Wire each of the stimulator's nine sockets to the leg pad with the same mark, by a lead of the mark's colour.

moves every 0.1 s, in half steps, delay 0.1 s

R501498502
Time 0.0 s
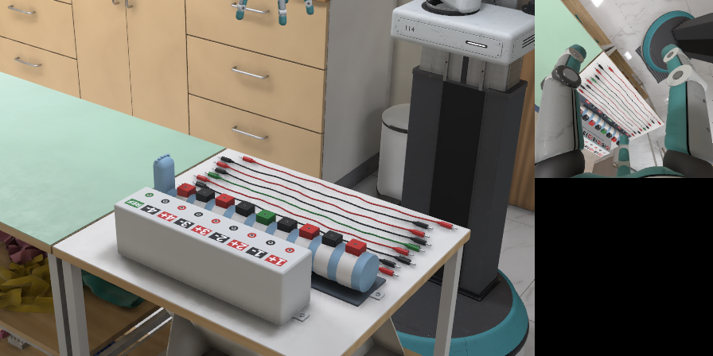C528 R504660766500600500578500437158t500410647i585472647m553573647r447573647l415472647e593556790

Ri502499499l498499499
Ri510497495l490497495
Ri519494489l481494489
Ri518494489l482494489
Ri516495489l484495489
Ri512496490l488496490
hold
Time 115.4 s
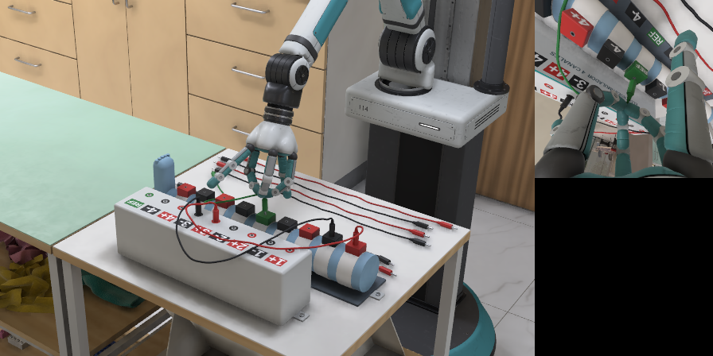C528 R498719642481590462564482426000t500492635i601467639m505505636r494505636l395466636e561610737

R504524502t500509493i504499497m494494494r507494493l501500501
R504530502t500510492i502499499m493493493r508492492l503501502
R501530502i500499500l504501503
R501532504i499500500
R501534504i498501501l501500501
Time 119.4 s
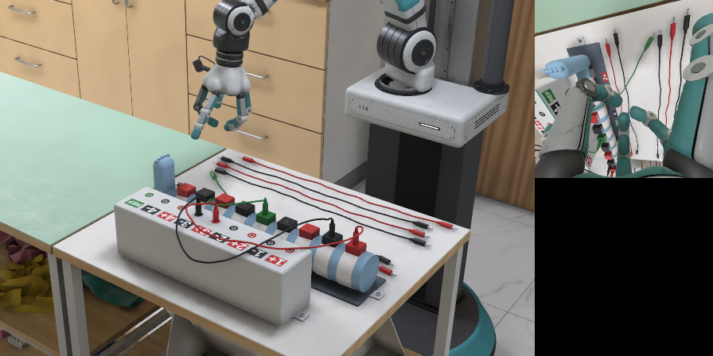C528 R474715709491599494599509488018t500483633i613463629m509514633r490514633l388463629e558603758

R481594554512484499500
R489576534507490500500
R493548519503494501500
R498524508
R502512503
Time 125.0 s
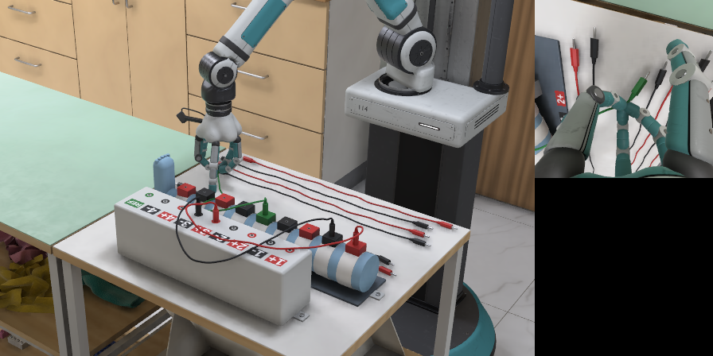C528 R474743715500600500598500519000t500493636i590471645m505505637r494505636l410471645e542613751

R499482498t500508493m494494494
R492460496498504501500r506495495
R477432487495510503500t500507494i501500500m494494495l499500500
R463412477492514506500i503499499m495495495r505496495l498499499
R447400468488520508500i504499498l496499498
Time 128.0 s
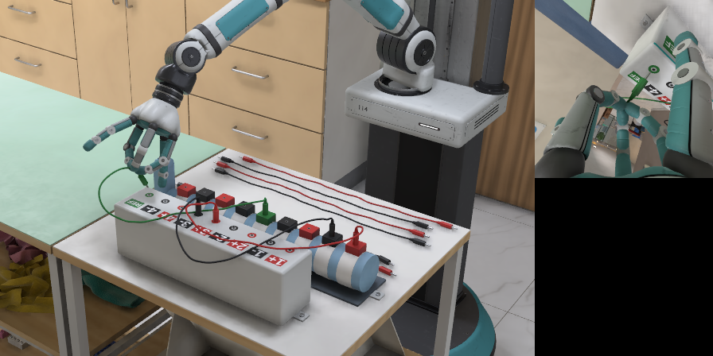C528 R434708646461576448565482426000t500492636i599468640m505505637r494505635l400468639e535625736

hold
hold
hold
R504504499498498504500
R508510497497496507500
R507512496
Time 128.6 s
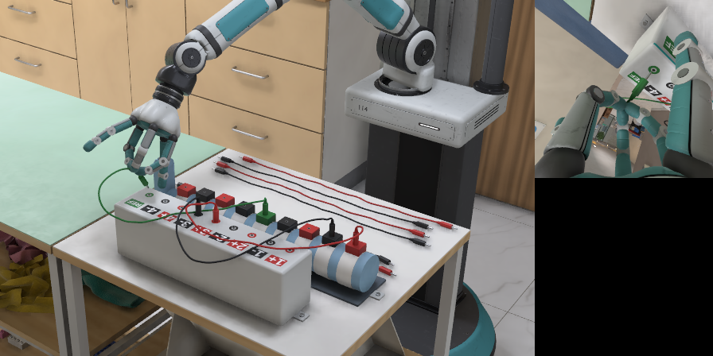C528 R435709645461575447566483427000t500492636i599468640m505505637r494505635l400468639e536625736

R504508492
R502508492
R500506493
R499504496
R502502499
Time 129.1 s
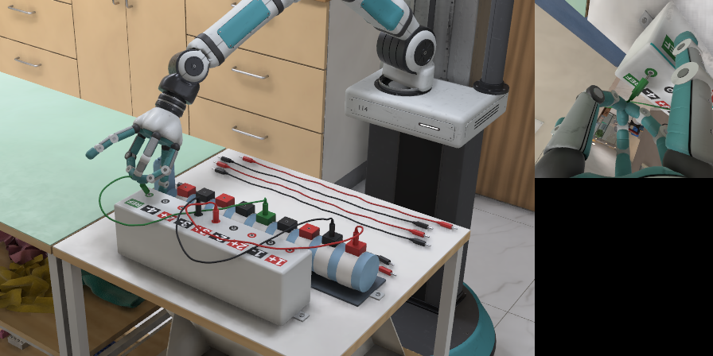C528 R435712643460574446567483427000t500492636i599468640m505505637r494505635l400468639e535626734

R502502503
R502502503
R504498507503498498500
R508496512507498496500
R509494513514500488500
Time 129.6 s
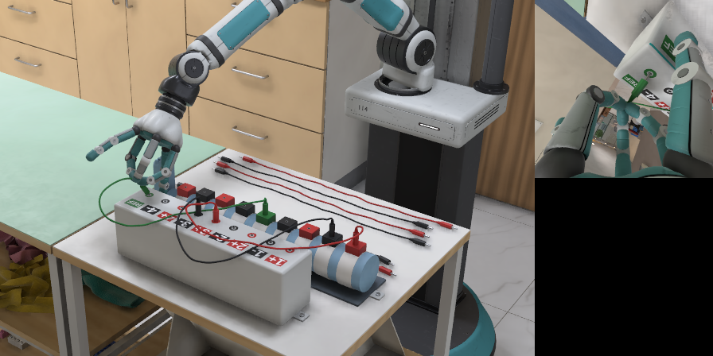C528 R436712643461576447567484428000t500493636i599468640m505505637r494505636l400468639e535626735

R510492515524500482500
R510496518528500481500
R508498519527500482500
R505500511517500489500
R501500504507500496500
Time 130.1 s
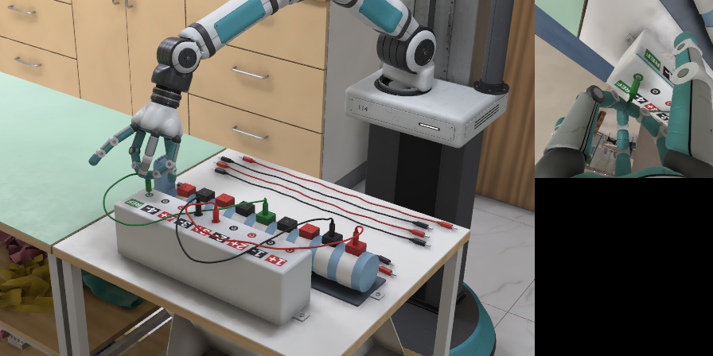C528 R438711648474590465565489425000t500493635i599468640m505505637r494505636l400468639e532631731

hold
R501498502
R501500502t500507495i500500499m494495495r505496496
R503510501t500509493i499500500m493493493r507494494l502500501
R506520501t500510491i497501502m492492492r508493493l505501503
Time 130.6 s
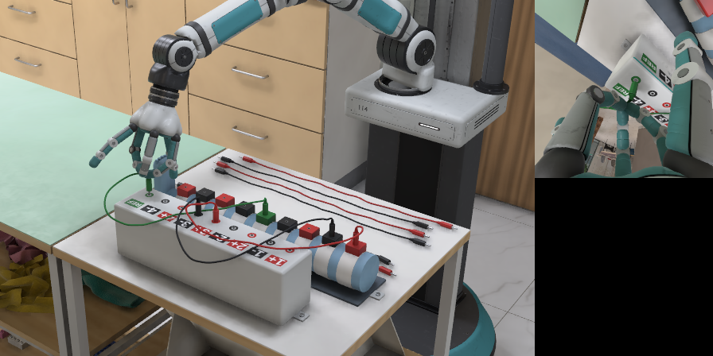C528 R439712648475591466565490425000t500493635i599468640m505505637r494505636l400468639e532632731

R504524499i494502503l506502504
R503524501i493502504l506502503
R501528502i494502503l506502503
R499530503i496502502
R501536502i497501502l503501502
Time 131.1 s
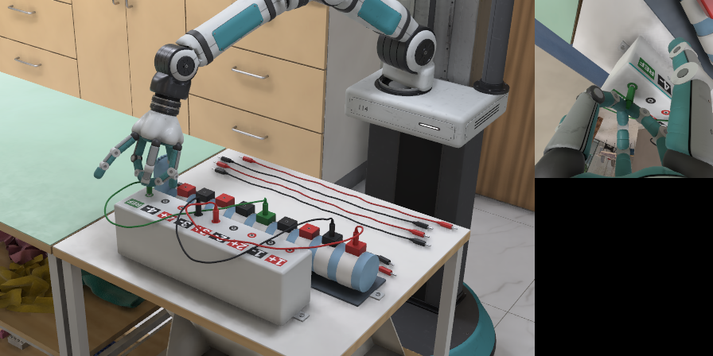C528 R439717648475590466565490425000t500494634i592470644m505505636r494505635l408470643e532633730

R502542503m493492493
R502536503t500509493
R503534505501500497500
Ri499500500l501500500
hold
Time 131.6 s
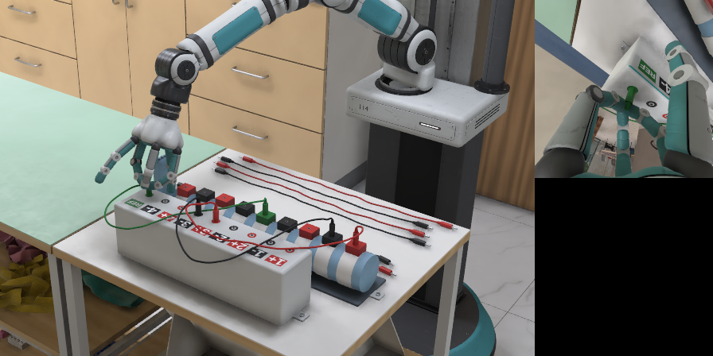C528 R439718647474590465565489425000t500493633i590471645m504505635r494505635l410471645e531633730

hold
R502524503t500515488i504499498m490487488r511488488l496499498
R503510505t500518485i505499498m488484485r513485485l495499498
R502500503t500511489i509497495m492490489r509490489l491497495
R502492503t500498496i513496492m500501495r501501495l485495491
R502486503t500489499i516495489m506510499r496509498l482494487
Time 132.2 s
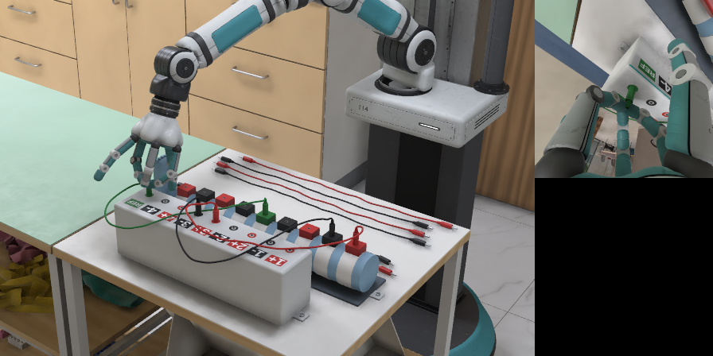C528 R439717648475591466565489425000t500493633i595469642m504505635r494505635l405469642e532633731

R502482503t500488500m507511498r495510498
R502480503t500488502i510497492m506511499r496509500l491497492
R502482503t500495501i506498495m503505499
R501484502t500499500m501501500r499501501
R501482502
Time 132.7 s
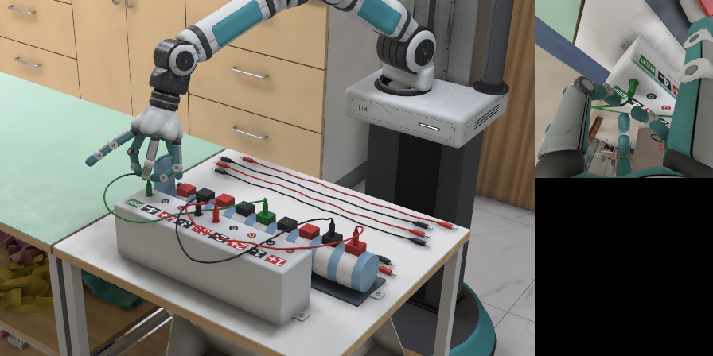C528 R439713648475591466565489425023t500480633i612464630m511516632r489515632l388464629e532631731

R501470502t500501500
R501458502t500502500m499499500r501499500
R501454502t500502499m499499499r501499499
R504452502t500505497i498501502m497496497r503495497l503501503
R515440504501504497500t500501500i499500500m500499500r500499500l500500501
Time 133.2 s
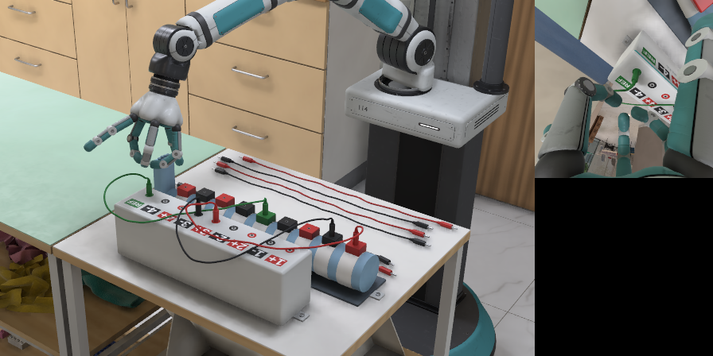C528 R439704648475591466565489425019t500482632i613463629m511515632r490514632l387463629e534629732

R534434504501510494500t500503498i498500501m498497498r502497498l503501503
R567456506502516489500t500498502i501499499m500501502r499502502l499500499
R598486509504524485500
R618506510507530481500t500498502l496499496
R627516509507532481500l496499496
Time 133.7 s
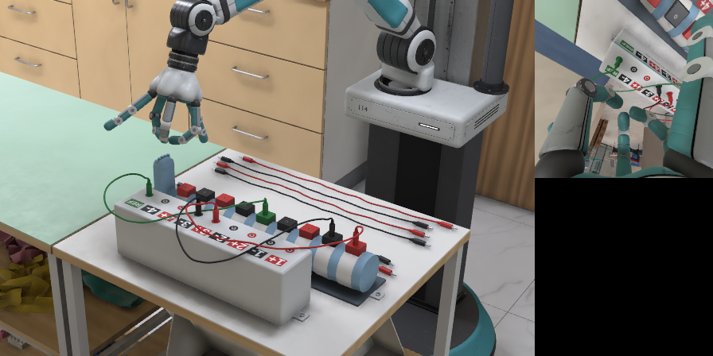C528 R456694649479593471551486415017t500483632i613463629m509514632r490513633l391465632e546617736

R628522510508534480500l497499497
R628522510508534480500
R628522510509534482500
R629522512509534482500
R629524512510534483500
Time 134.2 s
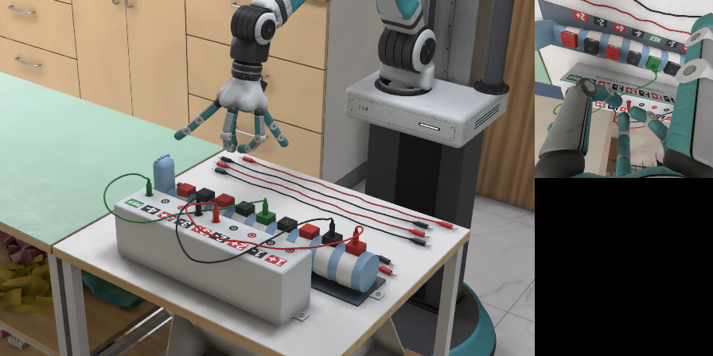C528 R492700652488598484519486403018t500483633i613463629m510514633r490514633l390465632e561608740

R626528512510534486500
R622538509510534486500
R618548510510532486500
R615556509511532488500
R612560509511532488500
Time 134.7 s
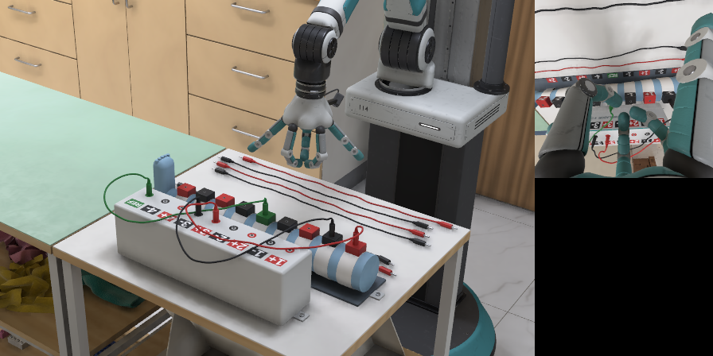C528 R526711655496600496485495401018t500483633i613463629m510514633r490514633l390465632e571605740

R612562509512530489500
R612564509512530489500
R613564511513532491500
R609562511512532492500
R602562511512528492500
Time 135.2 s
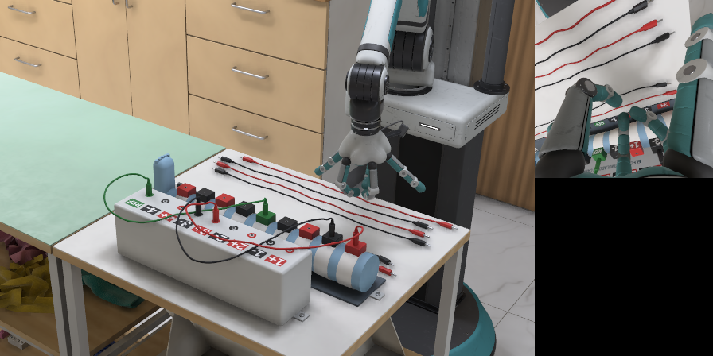C528 R557728657505600508457509410018t500483633i613463629m510514633r490514633l390465632e577608732

R588558508510524493500
R562546506507518496500
R535532505503510498500
R514518503
R502508503
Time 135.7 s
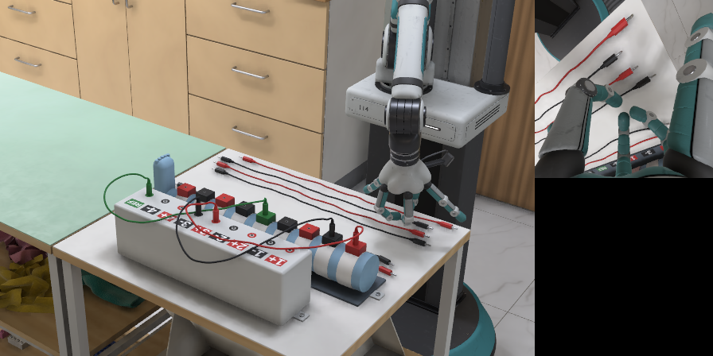C528 R575741658510599514443517420018t500483633i613463629m510514633r490514633l390465632e580612725

R498502501
R498500501
R498500501500500500500
R499498503
hold
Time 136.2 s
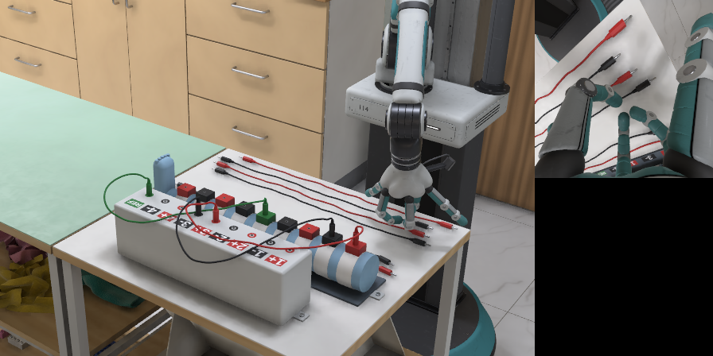C528 R575742658510599514443517420018t500483633i613463629m510514633r490514633l390465632e580612725

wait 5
R498498504
hold
hold
hold
R497510499500502500500
R496524498501504502500
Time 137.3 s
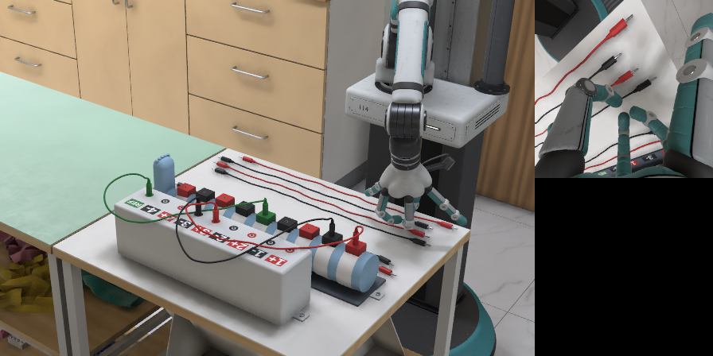C528 R575743658510599514443517420018t500483633i613463629m510514633r490514633l390465632e580613724

R497530499501504502500
R500530500
R498528501500502500500
R499526503
R499520503
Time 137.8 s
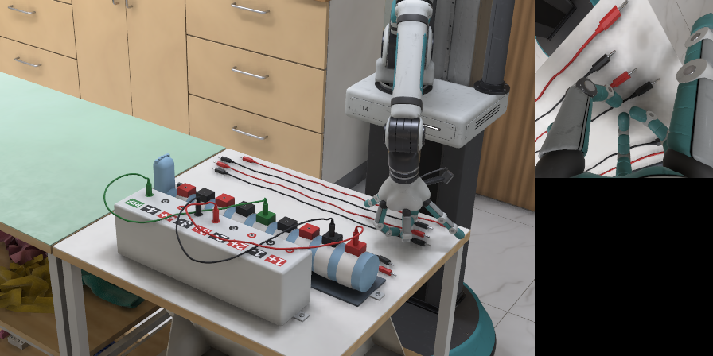C528 R575751658510598514440517422018t500483633i613463629m510514633r490514633l390465632e579617719

R499512503
R499506503
R501502502
Rm501500500
Rr500501500
Rt500502500m500499501r501499501
